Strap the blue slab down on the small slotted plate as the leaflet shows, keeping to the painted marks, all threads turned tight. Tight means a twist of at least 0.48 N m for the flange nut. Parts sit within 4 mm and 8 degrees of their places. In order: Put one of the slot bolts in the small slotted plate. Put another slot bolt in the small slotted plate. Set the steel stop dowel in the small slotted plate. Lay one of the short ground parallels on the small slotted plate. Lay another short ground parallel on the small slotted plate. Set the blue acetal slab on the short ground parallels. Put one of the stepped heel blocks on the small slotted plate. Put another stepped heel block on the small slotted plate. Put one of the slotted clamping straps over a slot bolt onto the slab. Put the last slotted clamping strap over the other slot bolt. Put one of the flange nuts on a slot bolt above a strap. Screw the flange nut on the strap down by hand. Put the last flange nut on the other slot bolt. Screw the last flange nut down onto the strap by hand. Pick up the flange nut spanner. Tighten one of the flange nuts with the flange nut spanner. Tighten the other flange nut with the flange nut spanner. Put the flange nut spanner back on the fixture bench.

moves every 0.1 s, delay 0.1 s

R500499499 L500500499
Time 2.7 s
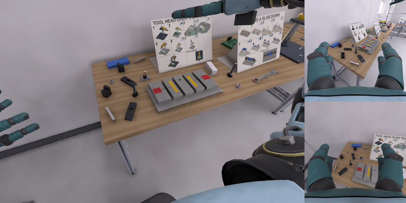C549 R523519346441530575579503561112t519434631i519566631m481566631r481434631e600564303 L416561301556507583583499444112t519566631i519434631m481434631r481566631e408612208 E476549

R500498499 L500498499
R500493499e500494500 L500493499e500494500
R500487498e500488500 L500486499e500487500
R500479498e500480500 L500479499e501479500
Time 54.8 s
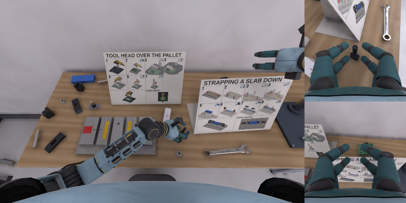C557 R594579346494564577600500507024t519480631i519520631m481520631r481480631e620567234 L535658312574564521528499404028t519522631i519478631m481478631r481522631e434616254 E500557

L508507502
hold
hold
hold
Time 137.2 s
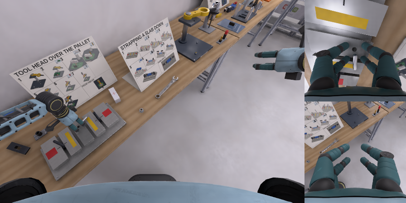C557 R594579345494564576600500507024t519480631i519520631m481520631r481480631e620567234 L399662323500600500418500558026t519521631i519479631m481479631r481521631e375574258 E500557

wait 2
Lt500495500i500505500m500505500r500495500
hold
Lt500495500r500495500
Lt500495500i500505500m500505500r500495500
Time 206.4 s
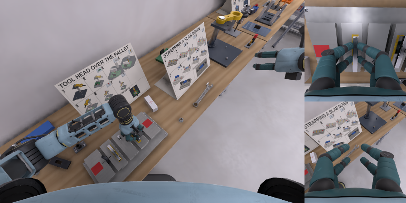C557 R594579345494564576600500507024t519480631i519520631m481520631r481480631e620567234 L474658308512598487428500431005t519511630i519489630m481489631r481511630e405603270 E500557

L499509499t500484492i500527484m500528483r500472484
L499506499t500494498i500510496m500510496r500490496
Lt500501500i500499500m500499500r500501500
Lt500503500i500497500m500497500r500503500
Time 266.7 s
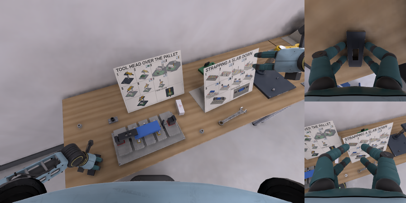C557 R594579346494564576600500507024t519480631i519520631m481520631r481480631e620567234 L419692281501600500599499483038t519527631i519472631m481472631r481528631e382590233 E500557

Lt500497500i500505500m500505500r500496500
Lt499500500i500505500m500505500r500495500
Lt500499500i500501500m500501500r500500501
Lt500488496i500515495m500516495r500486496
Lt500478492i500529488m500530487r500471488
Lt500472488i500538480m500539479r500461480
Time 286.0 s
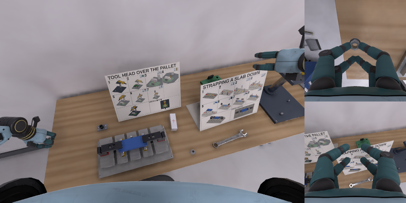C557 R594579345494564576600500507024t519480631i519520631m481520631r481480631e621568234 L365671304497600500598502521012t519513630i519485630m481496630r481506630e372573241 E500557

B484475568
B486479560
B489483547
B493489531
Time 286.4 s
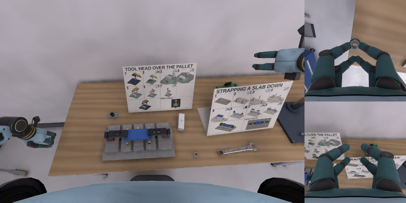C557 R594579346494564576600500507024t519480631i519520631m481520631r481480631e620567235 L364671304497600500598503521012t519513630i519485630m481496630r481506630e371573241 E500557

B497495514
hold
hold
hold
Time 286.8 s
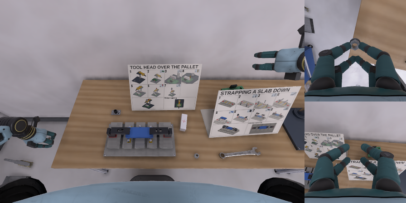C557 R594579346494564576600500507024t519480631i519520631m481520631r481480631e620567234 L365671304497600500598502521012t519513630i519485630m481496630r481506630e372573241 E500557

hold
hold
hold
hold
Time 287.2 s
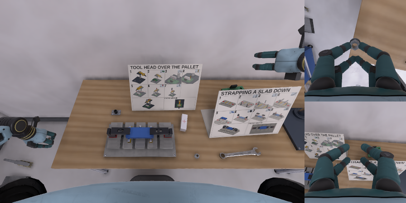C557 R594579345494564576600500507024t519480631i519520631m481520631r481480631e620567234 L365671304497600500598503521012t519513630i519485630m481496630r481506630e372573241 E500557

hold
hold
hold
hold
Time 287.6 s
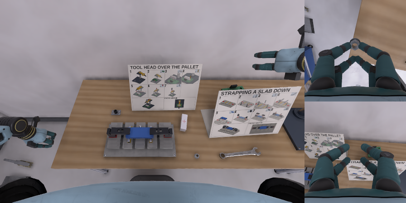C557 R594579345494564576600500507024t519480631i519520631m481520631r481480631e620567234 L365672304497600500598502521012t519513630i519485630m481496630r481506630e372573241 E500557

Lt499479490i501537476
L502499499
L507498500
L516496501500501500500
L529494503500502500500
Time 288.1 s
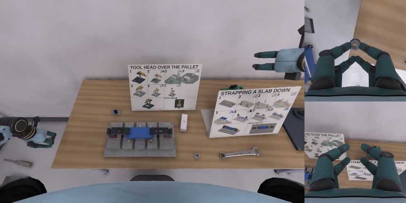C557 R594579345494564576600500507024t519480631i519520631m481520631r481480631e620567234 L366671304497600500598503521012t518514630i519485630m481496630r481506630e372573241 E500557

L542491504500504500500
L556489506500504500500
L566487507500505500500
L572486508500505500500
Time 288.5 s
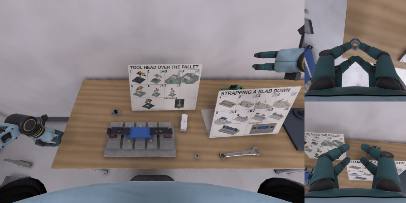C557 R594579345494564576600500507024t519480631i519520631m481520631r481480631e620567234 L379669305497600500598503517012t518514630i519485630m481496630r481506630e372573241 E500557

L575485508500506500500
L576485508500506500500
L576485508500506500500
L576485509500506500500
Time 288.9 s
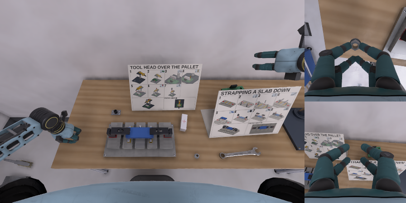C557 R594579345495564576600500507024t519480631i519520631m481520631r481480631e620567234 L404664308496600500599504511012t518514630i519486630m481496630r481506630e377583243 E500557

L576485509500506500500
L576485509500506500500
L576485508501506500500
L574486508501505499500
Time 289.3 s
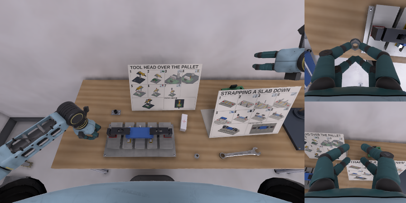C557 R594579345495564576600500507024t519480631i519520631m481520631r481480631e620567234 L428659310496600500600504504012t518514630i519486630m481496630r481506630e387596250 E500557

L570489507500505499500e541528531
L557502506500504499500
L542516504
L524524502500502500500
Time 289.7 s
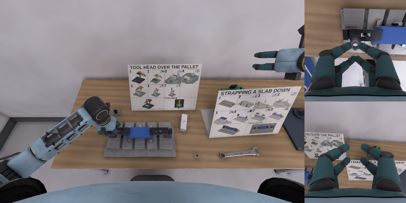C557 R594579345494564576600500507024t519480631i519520631m481520631r481480631e620567234 L450657313496600500600504499012t518514630i519486630m481496630r481506630e399604258 E500557

L511524500
L502517499
L500509499501500499500
hold
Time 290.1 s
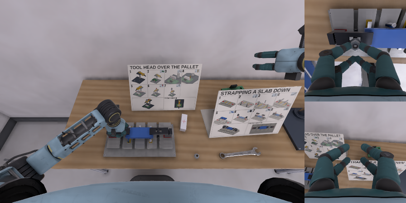C557 R594579345494564576600500507024t519480631i519520631m481520631r481480631e620567234 L454665313495600500600505498012t518514630i519486630m481496630r481506630e402606259 E500557

hold
hold
hold
Lt501478489i499536475
L498500499
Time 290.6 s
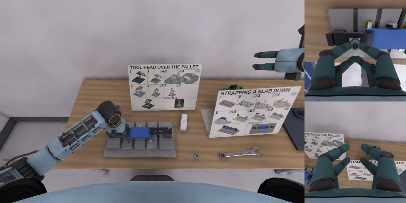C557 R594579345494564576600500507024t519480631i519520631m481520631r481480631e620567234 L454665313496600501600504498012t518514630i519486630m481496630r481506630e402606258 E500557

L497500499
hold
hold
L499499499
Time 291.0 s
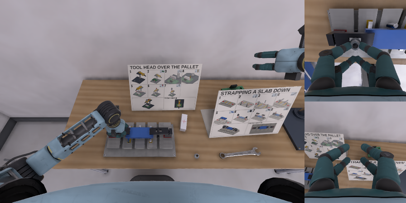C557 R594579345494564576600500507024t519480631i519520631m481520631r481480631e620567234 L454665313496600501600504498012t519514630i519486630m481496630r481506630e402606258 E500557

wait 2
L499501499500500499500
L499503499
L499505499500500498500
L499505499
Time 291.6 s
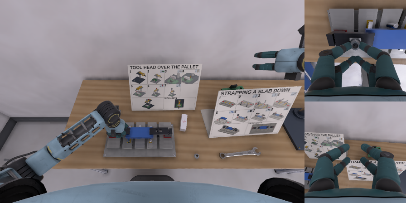C557 R594579345494564576600500507024t519480631i519520631m481520631r481480631e620567234 L454666313497600501600503498012t519514630i519486630m481496630r481506630e402606258 E500557

L499504499
hold
hold
hold
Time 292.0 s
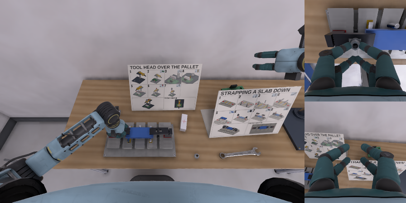C557 R594579345494564576600500507024t519480631i519520631m481520631r481480631e620567234 L454667313498600501600502498012t519514630i519486630m481496630r481506630e402606257 E500557

hold
L497499499500512500500
L495499500500526500500
L492499501500546500500
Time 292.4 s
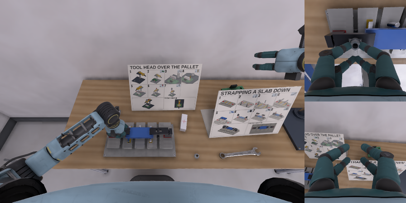C557 R594579345494564576600500507024t519480631i519520631m481520631r481480631e620567234 L453667313498600501599502488012t519514630i519486630m481496630r481506630e401605258 E500557

L490499503500561500500e480481515
L489499505500571500500e479478517
L489499507500575500500e481478518
L491500509500576499500e486480517
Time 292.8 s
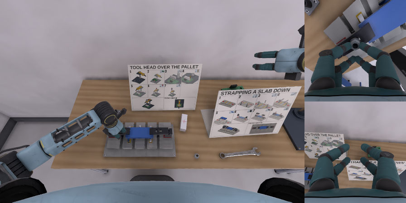C557 R594579345494564576600500507024t519480631i519520631m481520631r481480631e620567234 L450667315498600502566503425012t519514630i519486630m481496630r481506630e395599263 E500557

L494500510500576499500e490482518
L496499511500576499500
L499499512500577500500
L502499512500577500500
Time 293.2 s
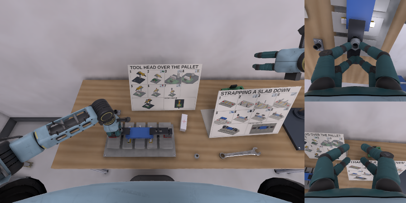C557 R594579345494564576600500507024t519480631i519520631m481520631r481480631e620567234 L449667319501600502487502401012t519514630i519486630m481496630r481506630e392594269 E500557

L505499511500577500500
L507499509500576500500
L509499507500576500500
L510499505500576500500
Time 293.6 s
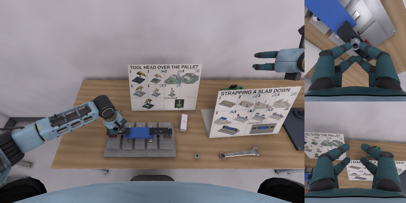C557 R594579345494564576600500507024t519480631i519520631m481520631r481480631e620567234 L451667322502600501416502445012t519514630i519486630m481496630r481506630e393591274 E500557

L512499502500577500500
L512499500500577500500
L513499497500577500500
L512499494499577500500e506490517
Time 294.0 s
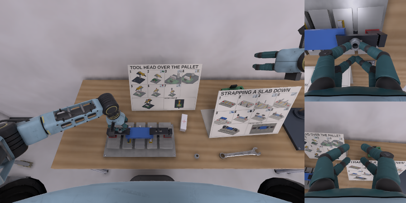C557 R594579345494564576600500507024t519480631i519520631m481520631r481480631e620567234 L455667322502600499404502528012t519514630i519486630m481496630r481506630e395589279 E500557

L510499492499577500500e505489515
L508499490499577500500e503489513
L506499488500576499500e502490511
L504499487500576499500
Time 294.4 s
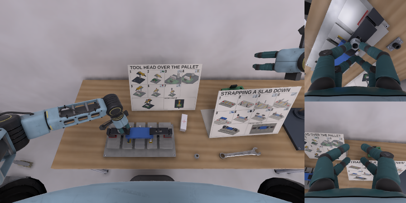C557 R594579345494564576600500507024t519480631i519520631m481520631r481480631e620568234 L458667320500600498459502591012t519514630i519486630m481496630r481506630e397585284 E500557

L501499486500574500500
L499499488499565500500
L498500490500552500500t499483493i500529483m500527482r500473482
L498500494499533500500t500494498i500511496m500510495r500490495
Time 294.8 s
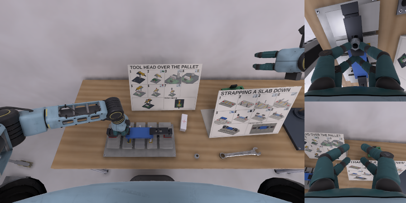C557 R594579345494564576600500507024t519480631i519520631m481520631r481480631e620567234 L458667316499600498532502595012t519514630i519486630m481496630r481506630e396582286 E500557

Lt500501500i500499500m500499500r500501500
Lt500503500i500497500m500497500r500503500
L499500499500501500500t500505500i500495500m500495500r500504500
Lt500509500i500491500m500485500r500514500
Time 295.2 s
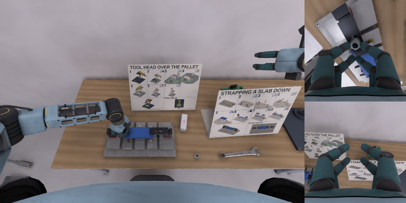C557 R594579345494564576600500507024t519480631i519520631m481520631r481480631e620567234 L458667316498600498546503589020t519518631i519482630m481493631r481509631e396581286 E500557

Lt500506500m500485500
Lt500502500i500498500
L499499499500498500500
L500499500500489500500r500502500
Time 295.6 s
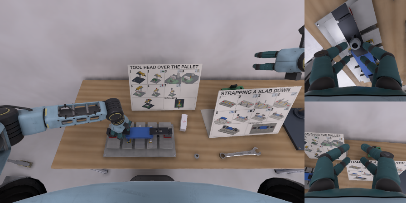C557 R594579345494564576600500507024t519480631i519520631m481520631r481480631e620567234 L458667316498600498546502589030t519523631i519477631m481479631r481521631e396581286 E500557

L501499503500476500500
L501500506500458500500
L500500509501443500500
L498500510501433500500
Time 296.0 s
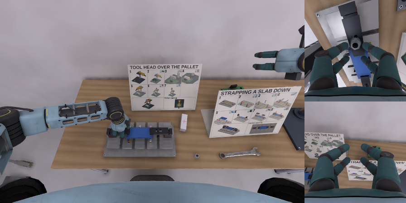C557 R594579345494564576600500507024t519480631i519520631m481520631r481480631e620567234 L459667318499600498509503600029t519523631i519477631m481478631r481522631e396583285 E500557

L496500510501429500500
L494500510500428500500
L492500509500428500500e499507493
L491499507500428500500e498506492
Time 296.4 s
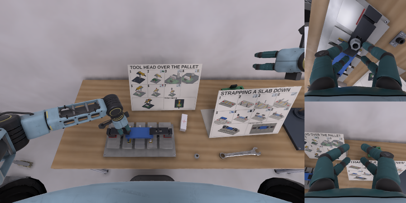C557 R594579345494564576600500507024t519480631i519520631m481520631r481480631e620567234 L457667321501600498435502576029t519523631i519477631m481478631r481522631e396587283 E500557

L489499505500428500500e496505490
L487499503500427500500
L486500501501427500500
L487500498501427500500
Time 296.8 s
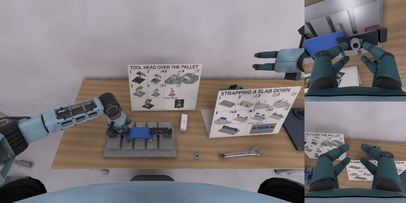C557 R594579345494564576600500507024t519480631i519520631m481520631r481480631e620568234 L454667323502600499400502505029t519523631i519477631m481478631r481522631e395589279 E500557

L488500495501428500500
L489500493500428500500
L490500491500428500500
L492500490500428500500
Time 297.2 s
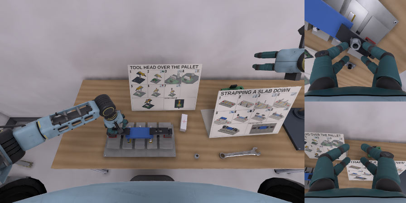C557 R594579345494564576600500507024t519480631i519520631m481520631r481480631e620567234 L450667321502600501428502431029t519523631i519477631m481478631r481522631e393592273 E500557

L494500488500428500500e497509484
L496500488500428500500e499509484
L499500487500428500500e502511484
L501500487500427500500e505513484
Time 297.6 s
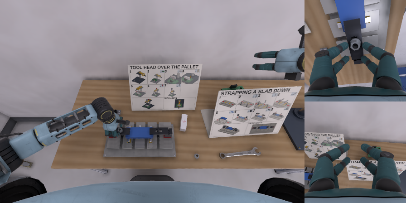C557 R594579345494564576600500507024t519480631i519520631m481520631r481480631e620567234 L449667318501600502501502400029t519523631i519477631m481478631r481522631e392595268 E500557

L504500487501427500500
L506500489501427501500
L508499490500428501500
L509500492500428500500
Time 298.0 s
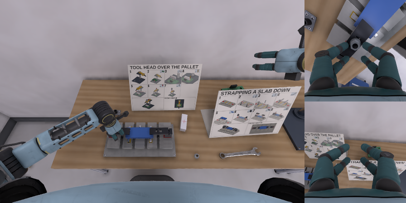C557 R594579345494564576600500507024t519480631i519520631m481520631r481480631e620567234 L451667314499600502573502432029t519523631i519477631m481478631r481522631e395600262 E500557

L510500494500430500500
L509500496501439500500e520517489
L508500498501451501500e517513493
L505500499501469501500
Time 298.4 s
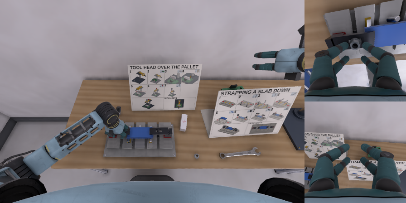C557 R594579345494564576600500507024t519480631i519520631m481520631r481480631e620567234 L454667313498600501600502496029t519523631i519477631m481478631r481522631e401606258 E500557

L502500499
L500500499500495500500
L499499499
hold
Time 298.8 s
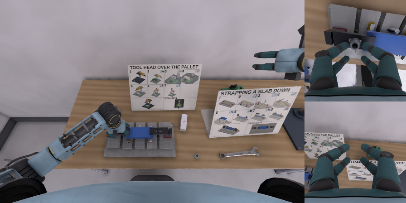C557 R594579345494564576600500507024t519480631i519520631m481520631r481480631e620567234 L454667313497600500599503510029t519523631i519477631m481478631r481522631e403607257 E500557

hold
Lt500496500i500504500m500504500r500495500
hold
Lt499496500m500504500r500495500
Lt499496500i500504500m500504500r500495500
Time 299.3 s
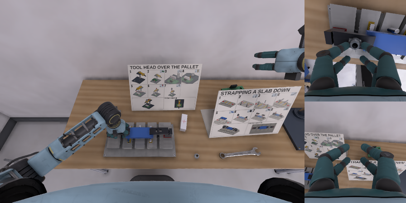C557 R594579345494564576600500507024t519480631i519520631m481520631r481480631e620567234 L454667313497600500599503510022t519519631i519481630m481481631r481518631e403607257 E500557

Lt500496500m500504500
Lt500496500i500504500m500504500
Lt500497499i500505498m500505498r500494498
Lt500488495i500520492m500519492r500480491
